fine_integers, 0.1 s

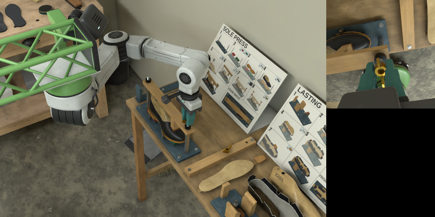R 726 -46 200, 0 0 -100, 0 -100 0, 18. Base. Camera 112 -933 1302, 36 62 -70, 87 -50 0
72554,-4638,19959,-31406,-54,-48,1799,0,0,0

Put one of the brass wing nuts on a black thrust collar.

72576,-4632,18921,-31406,-63,-59,801,-1,0,2
